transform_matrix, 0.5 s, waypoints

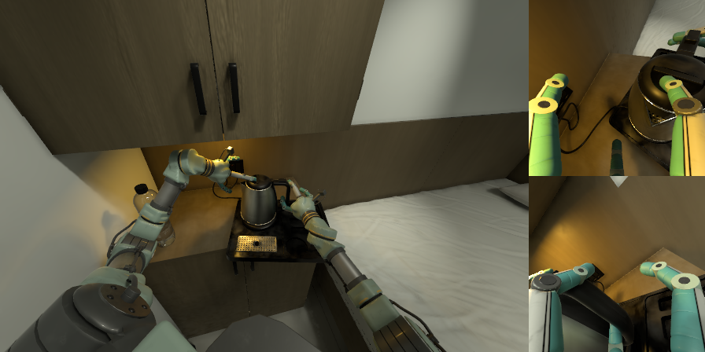R 657 264 150, 67 74 1, 23 -20 -95, 78, tips 0 -44 146, 40 23 146, -46 23 147. L 558 459 208, 79 -20 -58, -9 -97 21, 142, tips 0 75 149, 71 -41 147, -71 -41 147. Camera 102 51 608, 71 45 -55, 53 -85 0
right matrix: 0.705 0.229 0.672 0.657 -0.641 -0.201 0.741 0.264 0.305 -0.952 0.005 0.150; gripper: 0.078; thumb: 0.000 -0.044 0.146; index: 0.040 0.023 0.146; middle: -0.046 0.023 0.147
left matrix: 0.609 -0.091 0.788 0.558 0.116 -0.972 -0.202 0.459 0.784 0.215 -0.582 0.208; gripper: 0.142; thumb: 0.000 0.075 0.149; index: 0.071 -0.041 0.147; middle: -0.071 -0.041 0.147

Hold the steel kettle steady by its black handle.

right matrix: 0.682 0.294 0.670 0.649 -0.616 -0.261 0.743 0.273 0.393 -0.919 0.003 0.151; gripper: 0.076; thumb: 0.000 -0.050 0.147; index: 0.041 0.023 0.146; middle: -0.034 0.023 0.147
left matrix: 0.609 -0.001 0.793 0.555 0.249 -0.949 -0.192 0.452 0.753 0.314 -0.578 0.216; thumb: 0.000 0.097 0.139
